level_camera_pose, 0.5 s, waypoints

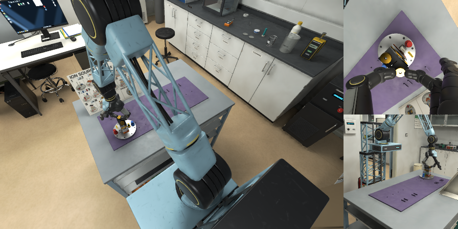R -328 789 577, 0 100 0, -97 0 23, 18, tips 0 -23 157, 30 104 171, 0 19 159, -30 104 172. Base. Camera 914, 0 80 61, 100 0 0
R418697394500600500403500523018t500500500i500500500m500500500r500500500 B500500500

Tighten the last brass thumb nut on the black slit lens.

R418697394500600500412500548020t500499500i500504498m500501500r500503499
